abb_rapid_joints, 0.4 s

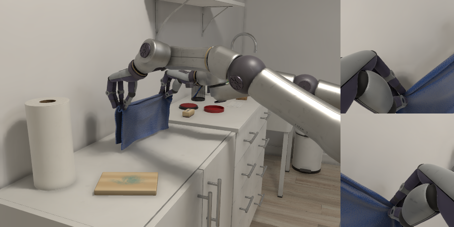R joints -23 78 34 -104 20 91, 853 88 160, 63 9 -77, 77 10 64, 2, tips 16 38 137, 23 56 139, 6 57 140, -12 52 134. L joints -2 56 38 -36 38 21, 804 329 162, 25 4 -97, -95 -16 -25, 1, tips 18 -33 136, 22 -52 137, 5 -50 137, -12 -52 134. Camera -118 957 422, 71 -66 -26, -68 -73 0
T_ROB_R: MoveAbsJ [-23.3,77.8,33.9,-104.4,20.4,90.9], vmax, fine, tool0;
T_ROB_R: g_MoveTo 2.2;
T_ROB_R: Set_thumb [16.2,38.1,136.8];
T_ROB_R: Set_index [22.8,56.5,138.5];
T_ROB_R: Set_middle [5.5,57.2,139.8];
T_ROB_R: Set_ring [-11.9,52.2,134.2];
T_ROB_L: MoveAbsJ [-2.2,55.7,37.6,-36.1,37.8,21.0], vmax, fine, tool0;
T_ROB_L: g_MoveTo 1.4;
T_ROB_L: Set_thumb [17.8,-33.3,136.0];
T_ROB_L: Set_index [22.4,-52.0,137.1];
T_ROB_L: Set_middle [5.5,-50.5,137.4];
T_ROB_L: Set_ring [-11.9,-52.1,133.9];

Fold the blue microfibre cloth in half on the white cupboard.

T_ROB_R: MoveAbsJ [-23.4,69.2,51.1,-109.5,22.6,98.5], vmax, fine, tool0;
T_ROB_R: g_MoveTo 0.0;
T_ROB_R: Set_thumb [21.4,78.7,117.1];
T_ROB_R: Set_index [20.7,29.5,124.9];
T_ROB_R: Set_middle [5.5,42.0,130.6];
T_ROB_R: Set_ring [-12.4,52.1,134.2];
T_ROB_L: MoveAbsJ [-1.7,48.0,56.1,-42.8,31.0,29.9], vmax, fine, tool0;
T_ROB_L: g_MoveTo 0.0;
T_ROB_L: Set_thumb [21.7,-71.5,119.1];
T_ROB_L: Set_index [20.3,-29.9,125.3];
T_ROB_L: Set_middle [5.5,-39.9,130.9];
T_ROB_L: Set_ring [-12.5,-52.8,134.0];
